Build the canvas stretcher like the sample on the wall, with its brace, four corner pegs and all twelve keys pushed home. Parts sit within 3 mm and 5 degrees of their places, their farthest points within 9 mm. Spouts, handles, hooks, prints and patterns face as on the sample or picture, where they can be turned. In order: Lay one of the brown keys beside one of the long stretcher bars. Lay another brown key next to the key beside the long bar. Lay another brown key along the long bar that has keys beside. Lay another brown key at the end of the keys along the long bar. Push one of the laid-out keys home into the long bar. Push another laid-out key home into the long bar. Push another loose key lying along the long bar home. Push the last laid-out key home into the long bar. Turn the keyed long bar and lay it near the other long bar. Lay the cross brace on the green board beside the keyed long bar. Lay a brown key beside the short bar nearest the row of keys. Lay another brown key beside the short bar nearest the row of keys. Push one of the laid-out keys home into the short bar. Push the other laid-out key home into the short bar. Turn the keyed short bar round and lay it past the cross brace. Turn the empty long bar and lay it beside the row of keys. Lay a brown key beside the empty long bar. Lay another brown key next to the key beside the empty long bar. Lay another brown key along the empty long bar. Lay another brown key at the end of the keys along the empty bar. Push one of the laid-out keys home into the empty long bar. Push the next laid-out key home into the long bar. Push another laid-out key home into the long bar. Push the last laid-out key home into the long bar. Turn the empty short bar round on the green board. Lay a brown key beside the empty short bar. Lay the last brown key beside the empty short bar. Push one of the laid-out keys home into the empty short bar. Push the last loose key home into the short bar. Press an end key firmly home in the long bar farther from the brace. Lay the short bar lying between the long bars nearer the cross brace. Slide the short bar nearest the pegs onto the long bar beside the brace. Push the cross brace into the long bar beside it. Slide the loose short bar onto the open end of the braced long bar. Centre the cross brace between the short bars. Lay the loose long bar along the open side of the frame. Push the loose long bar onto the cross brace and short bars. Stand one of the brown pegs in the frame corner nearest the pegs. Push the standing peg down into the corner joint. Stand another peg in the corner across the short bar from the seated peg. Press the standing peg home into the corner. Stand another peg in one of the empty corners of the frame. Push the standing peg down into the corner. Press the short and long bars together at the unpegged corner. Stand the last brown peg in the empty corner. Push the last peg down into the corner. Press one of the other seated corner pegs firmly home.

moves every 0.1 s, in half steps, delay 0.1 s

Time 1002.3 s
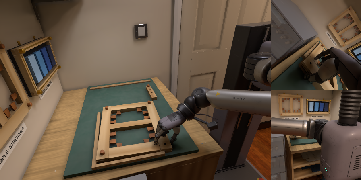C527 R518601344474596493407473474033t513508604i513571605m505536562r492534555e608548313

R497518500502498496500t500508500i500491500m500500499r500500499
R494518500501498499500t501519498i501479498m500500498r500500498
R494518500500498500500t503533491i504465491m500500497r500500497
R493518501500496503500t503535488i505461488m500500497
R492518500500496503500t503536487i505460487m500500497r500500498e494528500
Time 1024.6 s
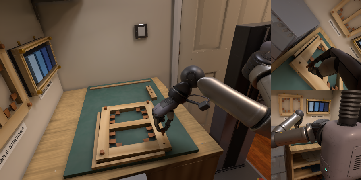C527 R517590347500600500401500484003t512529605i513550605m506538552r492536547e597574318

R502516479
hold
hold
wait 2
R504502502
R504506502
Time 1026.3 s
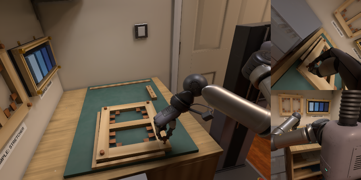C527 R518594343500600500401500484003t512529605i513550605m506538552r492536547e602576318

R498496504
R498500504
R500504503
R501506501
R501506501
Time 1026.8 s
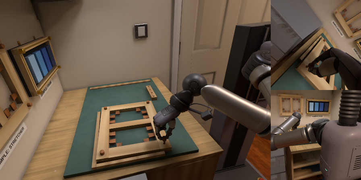C527 R517594343500600500401500484003t512529605i513550605m506538552r492536547e602576318

hold
hold
hold
hold
R503502497
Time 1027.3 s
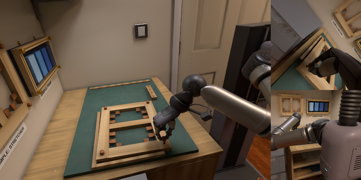C527 R517595343500600500401500484003t512529605i513550605m506538552r492536547e602576318

R503504494
hold
hold
hold
Rt502508498i502492498
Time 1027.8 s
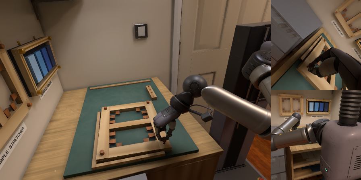C527 R518595343500600500401500484003t512529605i513550605m506538552r492536547e602576318

Rt501503499i501497499
Rt500499500i500501500
Rt500498500i499502500
Rt500497500i499503500
Rt500496500i499504500
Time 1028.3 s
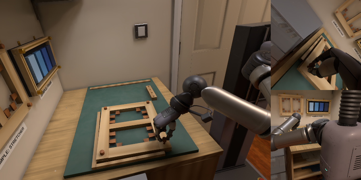C527 R518596342500600500401500484007t512526605i513553606m506538552r492536547e603576318

Rt501491500i500507500m500499504r500499504
Rt501493500
Rm500499507r500499504
Rm500499506r500499505
Rm500500505
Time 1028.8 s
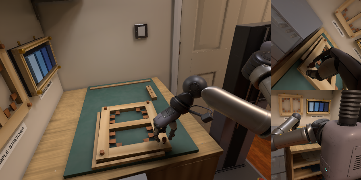C527 R518596342500600500401500484017t513519605i513560606m506536559r492534552e603576318

Rm500500502r500500503
R501496501m500500501r500500502
R501488501m500500501
R501478501e494500500
R501472501
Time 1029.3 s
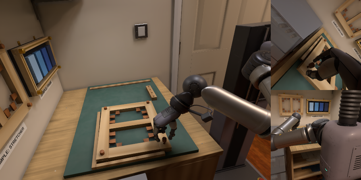C527 R518595342500600500401500484017t513518605i513560606m506536562r492534555e602576318

R501472501
R503480500
hold
R503494500
hold
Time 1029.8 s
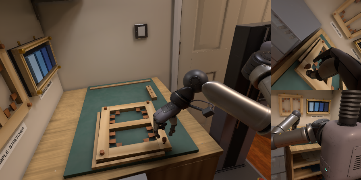C527 R518591342500600500401500484017t513518605i513560606m506536562r492534556e601575318

R501498501
hold
R494498500500500503500
R482498495
R473500494500500506500
R472504493500500506500
R478508496
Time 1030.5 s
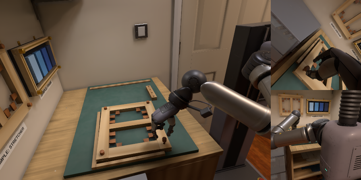C527 R515591342498600500401498484017t513518605i513560606m506536562r492534556e599574318

R487512498
R494514500
R499520501e501514504
R499524501
R499526501
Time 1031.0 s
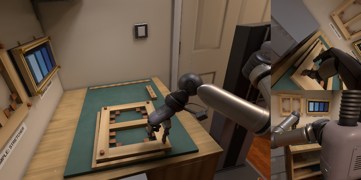C527 R512593341497600500401497484017t513519605i513560606m506536562r492534556e599575318

R500524500t499500500
hold
hold
hold
hold
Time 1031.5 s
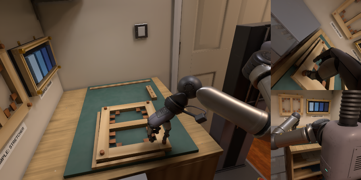C527 R512595342497600499401497484019t513517605i513560606m506536562r492534556e599576319

R497516500t499503500
R497520500t499503499
R497524500
R497526500t499504500
Rt499505500
hold
Rt500506500
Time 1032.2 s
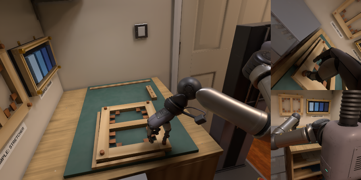C527 R512596342497600499401497484019t513516604i513560606m506536562r492534556e599576319

R496520498t499506500
R496520498500498503500
Rt499507500
hold
hold
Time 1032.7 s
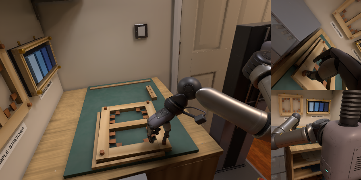C527 R512595342497600499401497484019t513517605i513560606m506536562r492534556e599576319

R499514499
R499506499t500508499
R500500497
R501492499
R500474503t500506499e494494500
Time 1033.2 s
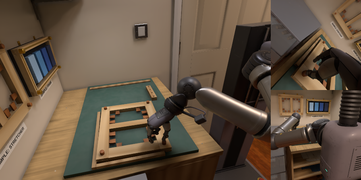C527 R512595341497600499401497484013t512522604i513560606m506536562r492534556e599576318

R499460511500502503500t500501500e483488502
R490460531500512500500t500496501e471488504
R476474551500524500500t500495501e460488509
R459486574499536499500t500495500e444488516
R450492591499542499500e434488522
